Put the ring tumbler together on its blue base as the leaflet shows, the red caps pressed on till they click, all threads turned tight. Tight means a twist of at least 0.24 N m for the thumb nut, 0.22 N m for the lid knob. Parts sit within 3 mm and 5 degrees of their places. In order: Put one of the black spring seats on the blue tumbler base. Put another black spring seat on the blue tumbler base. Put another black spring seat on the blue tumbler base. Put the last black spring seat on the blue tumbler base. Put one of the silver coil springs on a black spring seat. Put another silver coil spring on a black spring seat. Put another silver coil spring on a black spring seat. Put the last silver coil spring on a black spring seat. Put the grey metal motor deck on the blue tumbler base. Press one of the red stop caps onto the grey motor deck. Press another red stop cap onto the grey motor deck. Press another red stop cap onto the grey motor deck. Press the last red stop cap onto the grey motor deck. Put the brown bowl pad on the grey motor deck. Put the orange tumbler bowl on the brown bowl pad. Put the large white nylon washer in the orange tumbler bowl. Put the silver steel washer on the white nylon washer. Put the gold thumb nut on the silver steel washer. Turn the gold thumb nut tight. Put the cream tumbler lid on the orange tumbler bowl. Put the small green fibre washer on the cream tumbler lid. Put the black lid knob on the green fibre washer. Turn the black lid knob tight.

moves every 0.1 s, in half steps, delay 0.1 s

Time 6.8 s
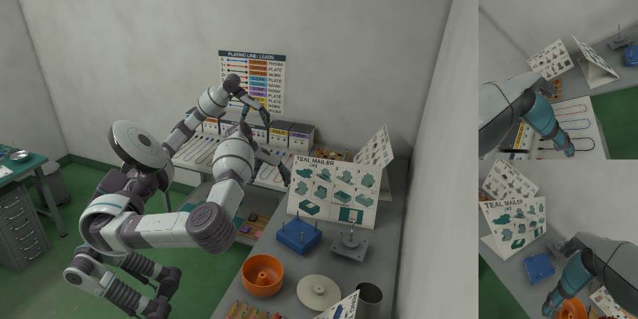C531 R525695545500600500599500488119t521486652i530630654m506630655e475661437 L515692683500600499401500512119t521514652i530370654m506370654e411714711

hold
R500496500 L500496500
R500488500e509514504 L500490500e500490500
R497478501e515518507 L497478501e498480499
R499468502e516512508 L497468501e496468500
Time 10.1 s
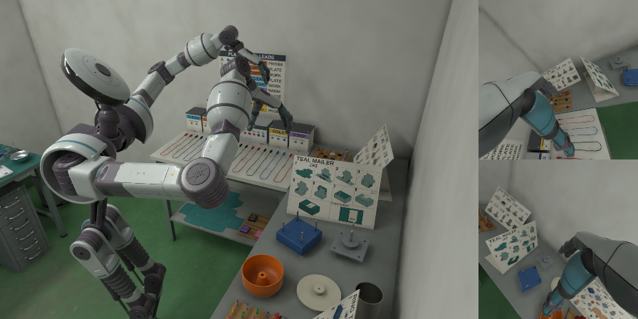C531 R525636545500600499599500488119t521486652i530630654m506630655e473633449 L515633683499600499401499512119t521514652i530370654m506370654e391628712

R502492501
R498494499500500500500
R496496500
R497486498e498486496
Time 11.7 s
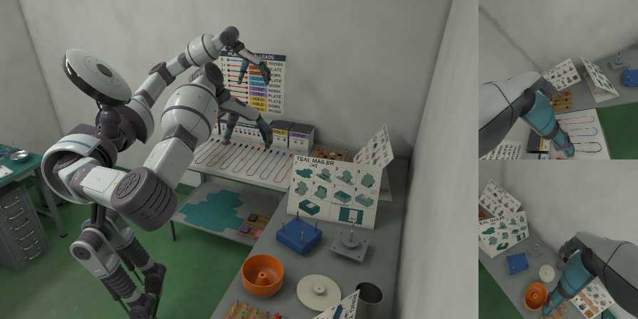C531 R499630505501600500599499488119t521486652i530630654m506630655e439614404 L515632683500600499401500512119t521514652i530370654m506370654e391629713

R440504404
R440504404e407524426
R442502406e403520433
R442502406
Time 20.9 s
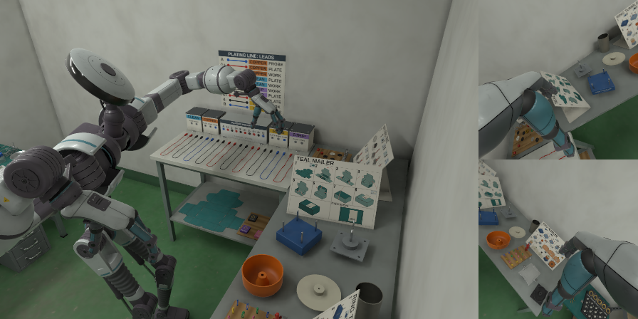C531 R432636394500600500599500488119t521486652i530630654m506630655e320652386 L531674630500600500411500545119t521514652i530370654m506370654e421640714

B526529501
B529532500
B531535500
B532537500
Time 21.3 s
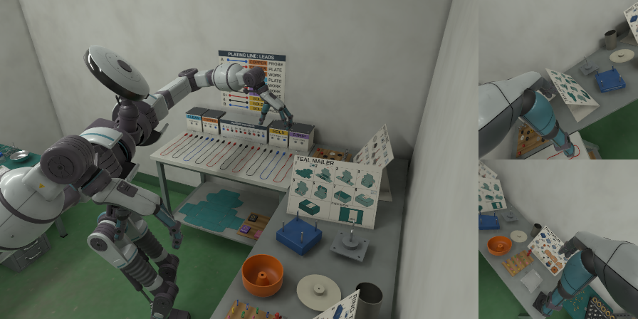C531 R444636405500600500599500489119t521486652i530630654m506630655e333652398 L543674641500600500411500545119t521514652i530370654m506370654e434640725

B533539501
B535540501
B535540501
B535540500
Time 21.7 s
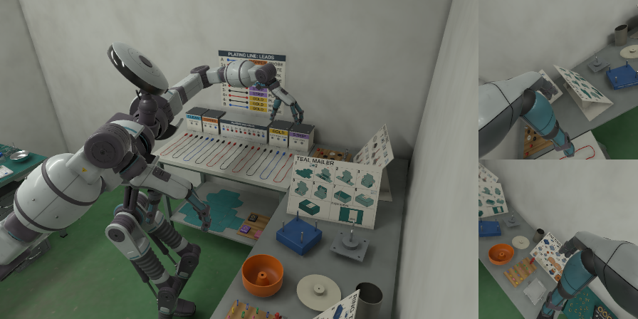C531 R461636420500600500599500489119t521486652i530630654m506630655e349652412 L558674656500600500410500544119t521514652i530370654m506370654e449640740

B534539500
B533538500
B531535501
B529533501
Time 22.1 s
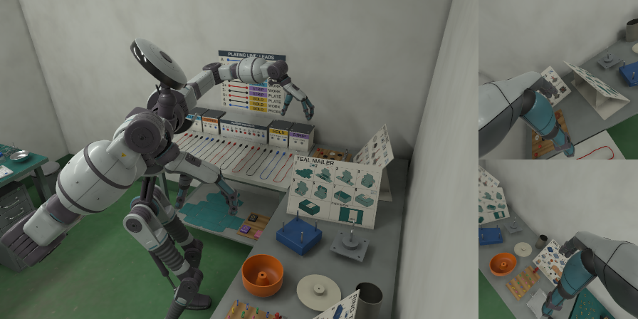C531 R476636434500600500599500489119t521486652i530630654m506630655e364652426 L574674670500600500410500544119t521514652i530370654m506370654e464640754

B526530501
B523527500
B520522500
B516518500
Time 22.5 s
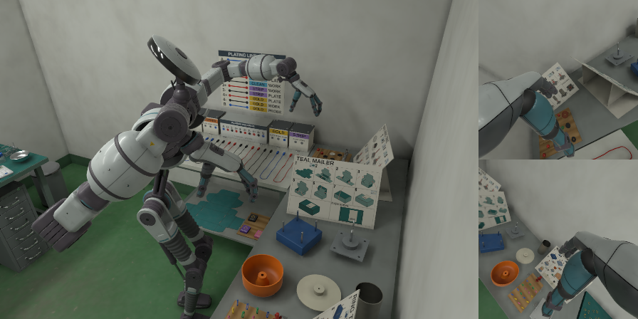C531 R489636445500600500599500489119t521486652i530630654m506630655e376652436 L586674681500600500410500544119t521514652i530370654m506370654e475640764

B512513500
B507509500
hold
hold
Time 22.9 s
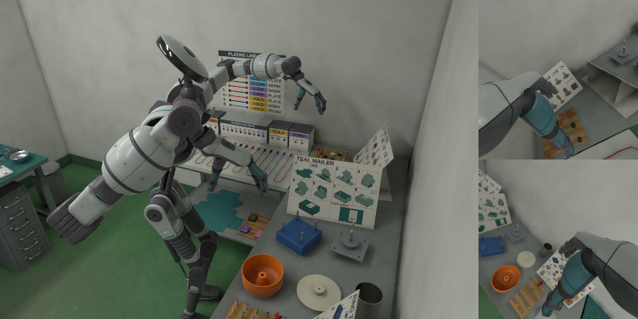C531 R494636450500600500599500489119t521486652i530630654m506630655e379652440 L591674686500600500410500544119t521514652i530370654m506370654e479640768

hold
hold
hold
hold
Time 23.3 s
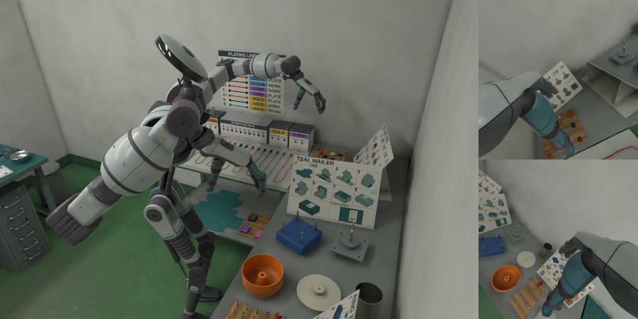C531 R492636449500600500599500489119t521486652i530630654m506630655e379652439 L590674685500600500410500544119t521514652i530370654m506370654e479640767

hold
hold
hold
hold
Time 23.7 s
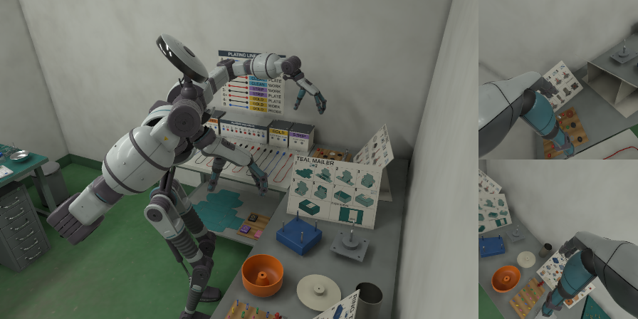C531 R493636450500600500599500489119t521486652i530630654m506630655e379652439 L590674686500600500410500544119t521514652i530370654m506370654e479640767

hold
Lm500501500
Li498500500m500515501
Li495500500m500553484
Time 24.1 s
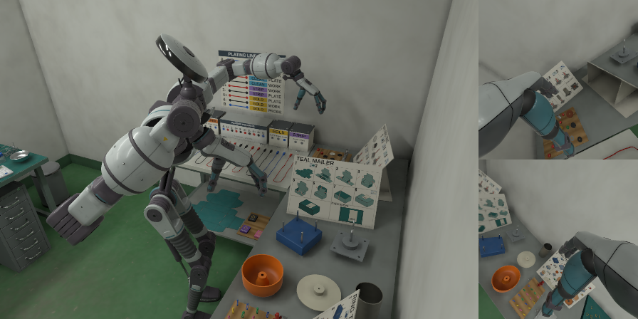C531 R493636449500600500599500489119t521486652i530630654m506630655e379652439 L590674685500600500410500544119t521514652i530370654m506370654e479640767

Li493500499m502570455
Li494500499m503556446
Lm502524459
Lm501506482
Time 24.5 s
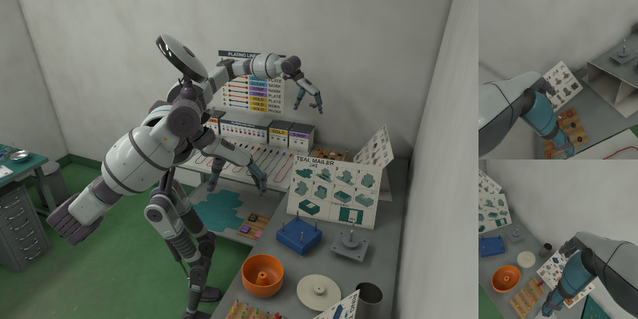C531 R493636449500600500599500489119t521486652i530630654m506630655e379652439 L590674685500600500410500544086t521514652i523371653m508443608e479640767

Lm500502492
Lm500500494
hold
hold
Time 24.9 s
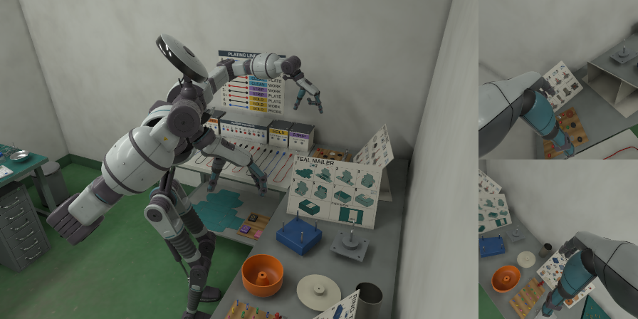C531 R493636449500600500599500489119t521486652i530630654m506630655e379652439 L590674685500600500410500544085t521514652i522371653m508446594e479640767

hold
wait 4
L504510505500502500500t500499500i499508502
L509522513500504500500t500495501i499512502
L516548520500506500500t500492501i500514501
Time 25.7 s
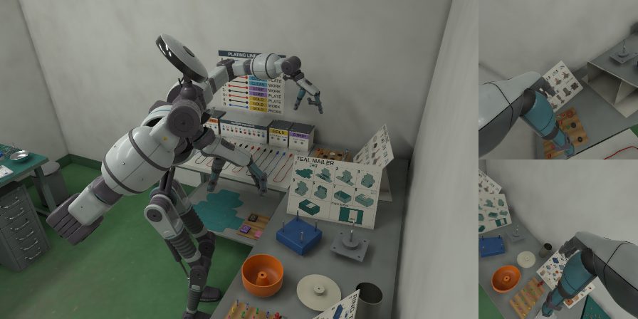C531 R493636449500600500599500489119t521486652i530630654m506630655e379652439 L591676686500600500411500545080t522512652i521377654m508445593e478640768

L520572525500508500500t500490501i500512500
L522596528500512500500t500490500i500511500
L525602531500512500500t500490500i500510499
L525606531498512499500t500489500i501511493
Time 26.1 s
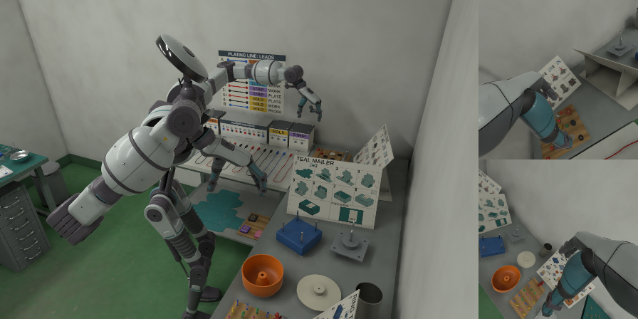C531 R493636449500600500599500489119t521486652i530630654m506630655e379652439 L595693692500600500414500552060t522499653i521393654m508445593e478644768

L524608530498512499500t500489500i502511487
L523610531501512498500t500490497i503510483e509514497
L520610527501510498500t501489491i502509488e516512494
L520610525501510498500t502489484i502509494
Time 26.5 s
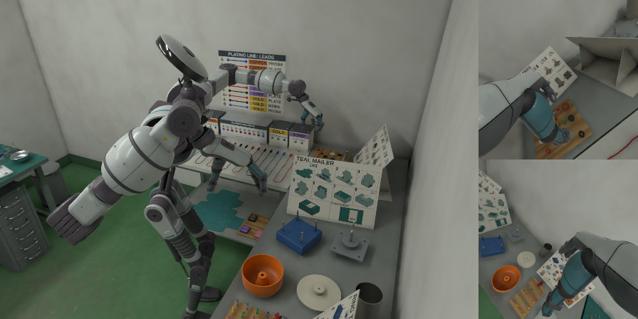C531 R493636449500600500599500489119t521486652i530630654m506630655e379651439 L600716698500600500419500559039t522486650i524408637m508445593e481647767

L516614520498512499500t502490483i500504498
L515614517498512499500t501491488i500503499
L512614515499512497500t500491495i500502500
L510612511501512498500t500498503i501505499m500500499e531526484
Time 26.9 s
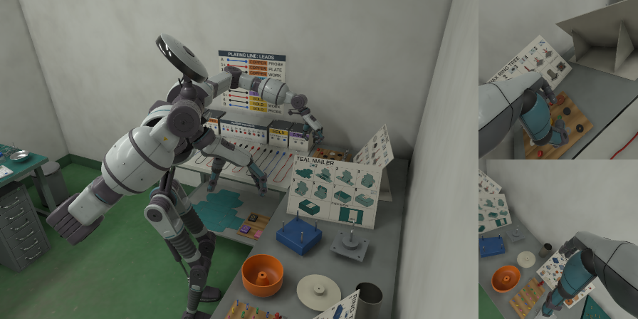C531 R493636449500600500599500489119t521486652i530630654m506630655e379651439 L603739702500600500424500565024t524473634i525413635m508445593e486653765

L506610509501510498500t500504501i500501500m501500500e532526483
L506598506500508500500t500502499
L502588504500508500500t500499497m500500501
L502568501501508498500
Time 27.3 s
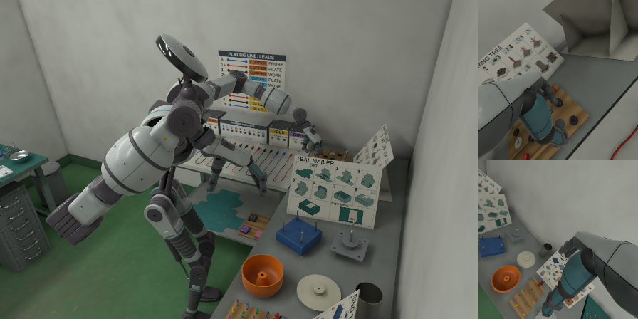C531 R493636449500600500599500489119t521486652i530630654m506630655e379651439 L604760703500600500429500570024t524474634i525414635m509445593e492659761

L501550503t500496499
L500526500499502497500t500494498i501506498m500500498
Lt501489497i502512496m500501496
L500500500500500500500t500499500i500499500m500501500
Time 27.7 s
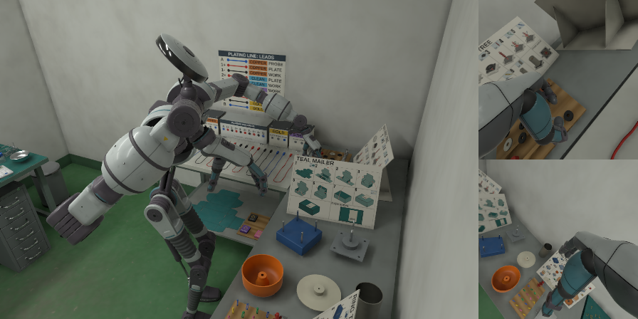C531 R493636450500600500599500489119t521486652i530630654m506630655e379651439 L605767703501600500431501572014t524467632i526419633m508446591e494662760

Lt500502502i499495502m500500502
hold
hold
Lt500501500
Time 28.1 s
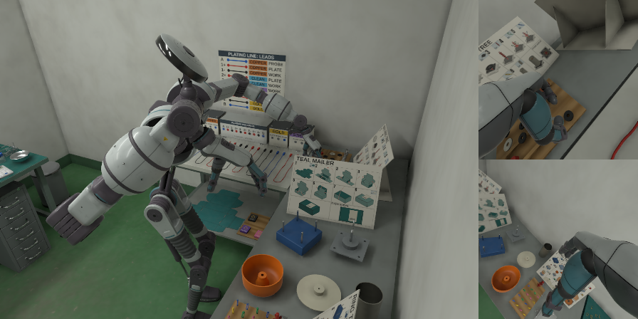C531 R493636449500600500599500489119t521486652i530630654m506630655e379651439 L605767703501600500431501572018t524469633i525415635m508446593e494662760

hold
L498502499
L493514496
L488528492
L488536492
L493536496e508508495
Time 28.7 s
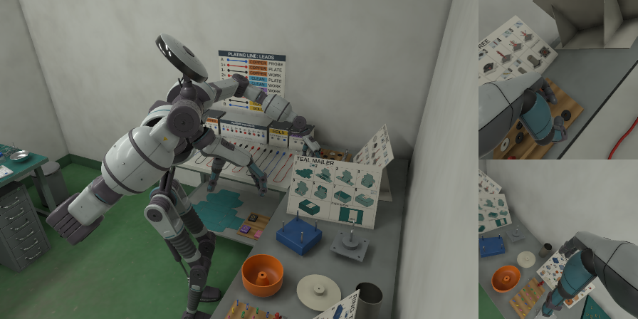C531 R493636449500600500599500489119t521486652i530630654m506630655e379651439 L603770702501600500431500572019t524469633i525415635m508446593e494663759

L497534498
L499528497
L501518498
L500512500
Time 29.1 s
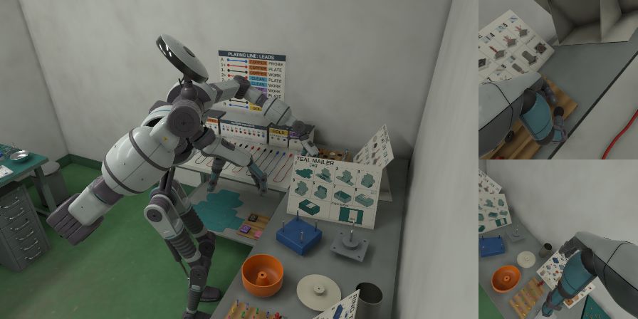C531 R493636449500600500599500489119t521486652i530630654m506630655e379652439 L603776702501600500431501572019t524469633i525415635m508446593e496665758

hold
hold
Lt500498500i500501500
Lt500495500i501505500
hold
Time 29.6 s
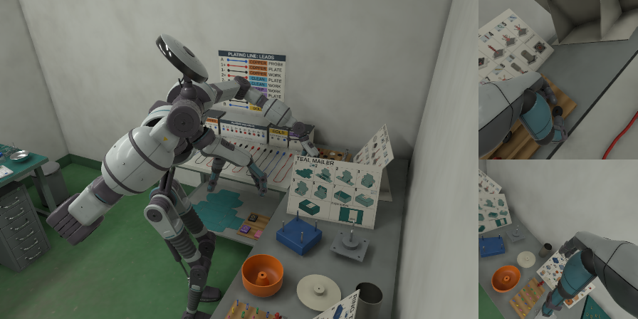C531 R493636449500600500599500489119t521486652i530630654m506630655e379652439 L602777702501600500431501572018t524469633i525415635m508446593e496666758

hold
Lt500498500i500504501
L500502500i500504501
Lt500499500i500504501
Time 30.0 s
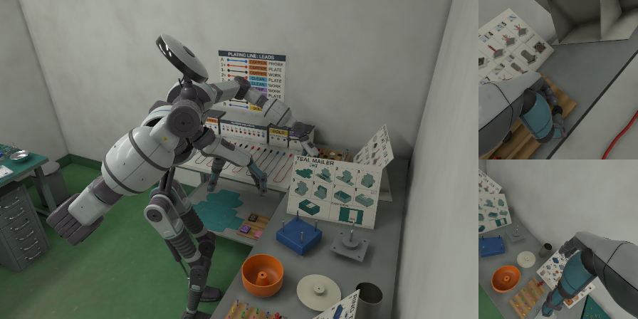C531 R493636449500600500599500489119t521486652i530630654m506630655e379652439 L602777702501600500431501572010t524464633i526421635m508446593e496666758

Lt500501499i500501499
Lt500499499i500502499m500500497
Lm500500496
Lt500496499i500503499
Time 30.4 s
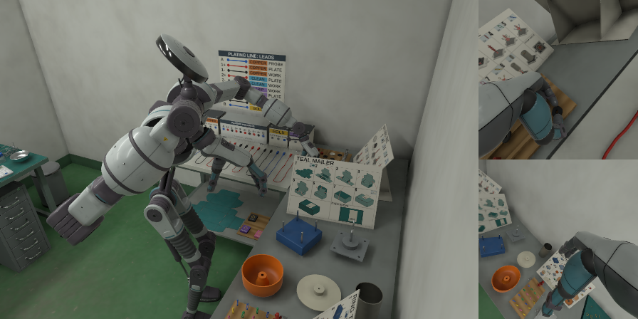C531 R493636449500600500599500489119t521486652i530630654m506630655e379652439 L602777702501600500431501572010t524465633i526422635m508445591e496666758

L499496502m500500496
L500490500
L502484501
L501480498t501496499i501504500m500500498
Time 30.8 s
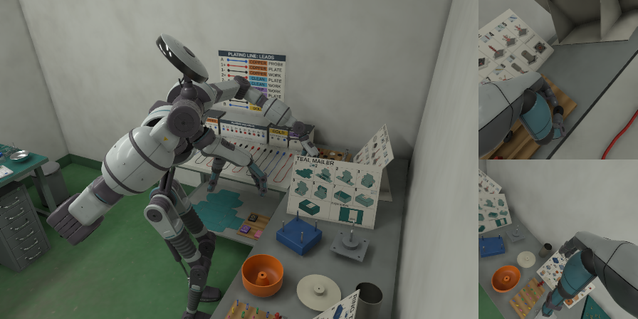C531 R493636449500600500599500489119t521486652i530630654m506630655e379652439 L602776702501600500431501572009t524464633i526423634m508445587e495665758

L500470500i501504499m500500498
L498458499m500500496
L500440500m500500496
L500426500m500500496e485468512
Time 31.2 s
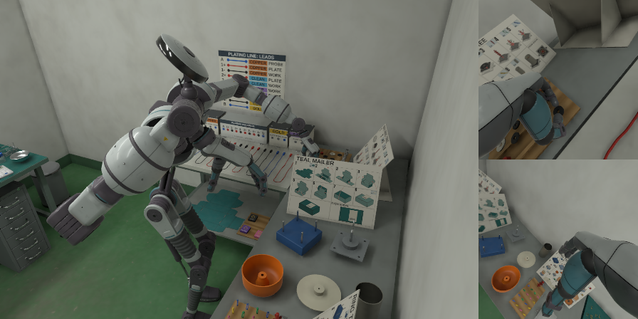C531 R493636449500600500599500489119t521486652i530630654m506630655e379652439 L602768702501600500431501572009t524464633i527423635m509445583e493662760

L500408500m500499497e481462514
L501396498
L498392499t501495498
L499390494499496502500i500505498m500500499
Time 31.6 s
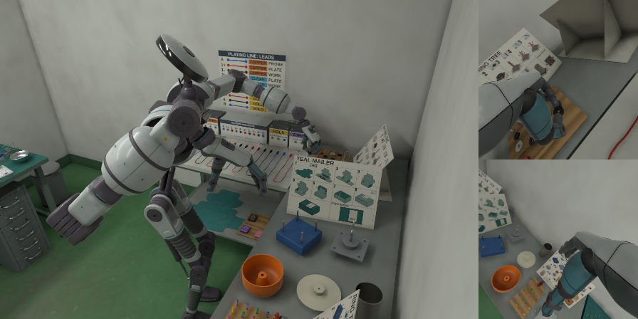C531 R493636449500600500599500489119t521486652i530630654m506630655e379652439 L602747702501600500431501572009t524464633i527423635m509444580e488655763

L499390487499494502500t501494498
L497394475499492502500t501493497i501506497m500500499
L495398456500492500500t501492497i501507497e492472505
L491408440502492501500t501491497i501508497
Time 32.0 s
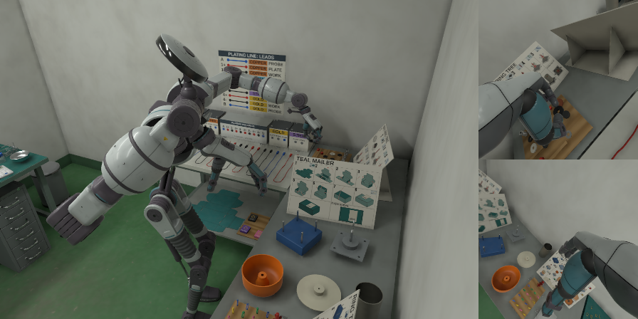C531 R493636450500600500599500489119t521486652i530630654m506630655e379652439 L602728698501600499427501569009t524463633i526423635m509444579e484651765

L489420424502492501500m500500499
L487436413499492502500t501491496
L487452401500492500500
L486466396500492500500e541488481
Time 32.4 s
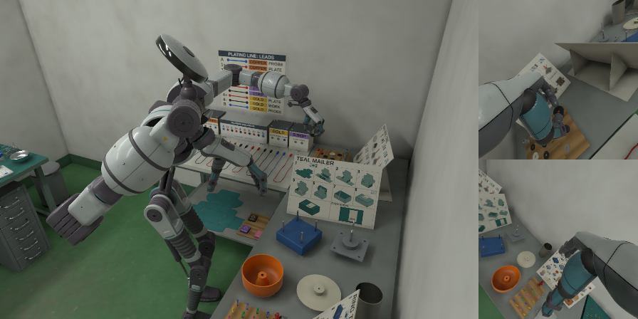C531 R493636449500600500599500489119t521486652i530630654m506630655e379652439 L599711680501600500423501564009t524463634i526423636m509444578e488647764

L484478392500492500500e549488475
L485484390500492500500e554492471
L484490388500492500500e559496467
L483492389498492499500e563496462
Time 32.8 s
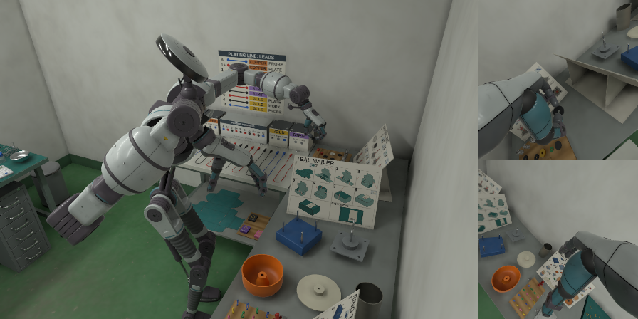C531 R493636449500600500599500489119t521486652i530630654m506630655e379652439 L596708657500600500419500559009t524463633i526423636m509444578e499645758

L483490389498492499500e561496461
L483490389500492500500e568496453
L483490389500492500500e571494446
L483496389500492500500e574496440
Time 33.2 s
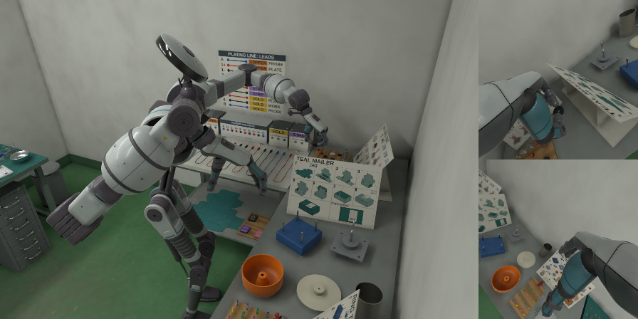C531 R493636450500600500599500489119t521486652i530630654m506630655e379651439 L592706634500600500416500554009t524463633i526423636m509444578e513644749

L486488389498492499500e573494435
L483492389500492500500e574496429
L485488390501492498500e573496423
L483490389499492497500e571494419
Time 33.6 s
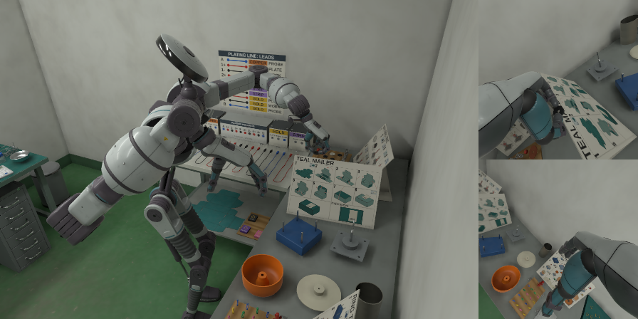C531 R493636449500600500599500489119t521486652i530630654m506630655e379651439 L590704612500600500413500549009t524463633i526423636m509444578e528643734

L483492389498492499500e569496411
L483490389500492500500e566494409
L486488389500492500500e562492400
L483492389500492500500e559494393
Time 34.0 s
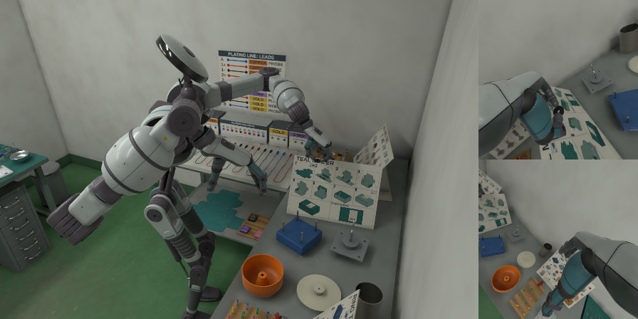C531 R493636450500600500599500489119t521486652i530630654m506630655e379651439 L586702589500600500410500544009t524463633i526423636m509444578e542642715

L483494389500494500500e554496394
L483500389500494500500t501491497i502509496e549500391
L485510390499492497500e542504389
L485524393499492497500t501494498i501507497e536512388
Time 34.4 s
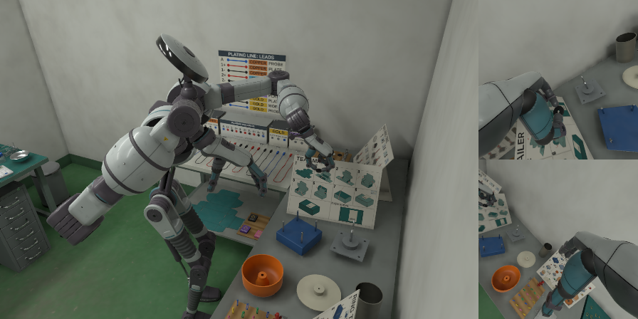C531 R493636449500600500599500489119t521486652i530630654m506630655e379652439 L583702566500600500408500539009t524463634i527423636m509444578e552641693

L483548404500492500500t501493497i501507496e529526395
L486564415500492500500t501492497i501508496e521538404
L490584434498492499500t501491496i502509496e514550423
L494596451498492499500e507558441
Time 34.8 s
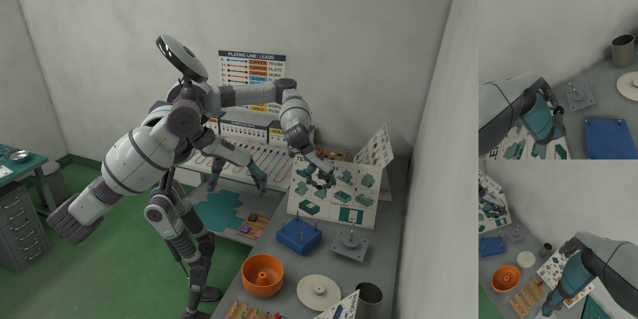C531 R493636449500600500599500489119t521486652i530630654m506630655e379651439 L580714548500600500406500534009t524463634i526424636m509444578e557648674

L495606471498492499500e503564459
L498604484498492499500e497562472
L498598496e495556485
L500584500e495548492
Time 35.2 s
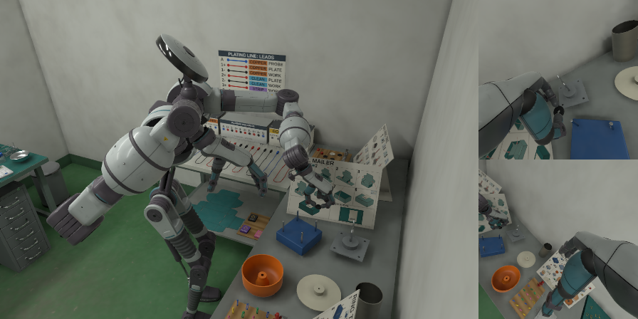C531 R493636449500600500599500489119t521486652i530630654m506630655e379651439 L580735544500600500404500529009t524463634i527424636m509444578e557660667

L499568502e495540497
L499548502t501492497i501507497e495530497
L502524501t501495498i500505498
L499512502t501496498i500504498
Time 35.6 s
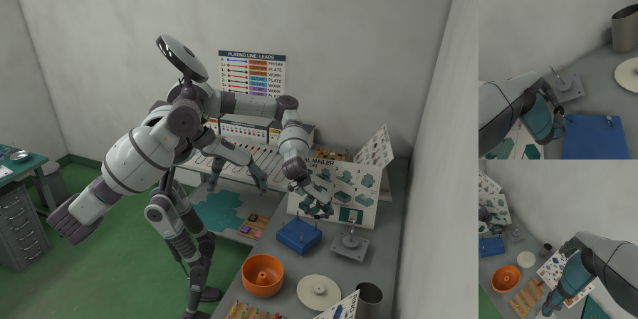C531 R493636449500600500599500489119t521486652i530630654m506630655e379652439 L580746544500600500404500529009t524463634i527424636m509444578e556666666

Lm500500501
hold
hold
L500508500
L497514501501498498500
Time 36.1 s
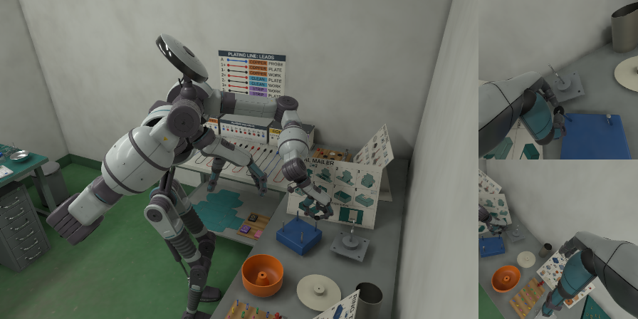C531 R493636449500600500599500489119t521486652i530630654m506630655e379652439 L580746544500600500404500529009t525464634i526424636m509444579e556667666

L497518501
L500514500
L502514501
L500514500
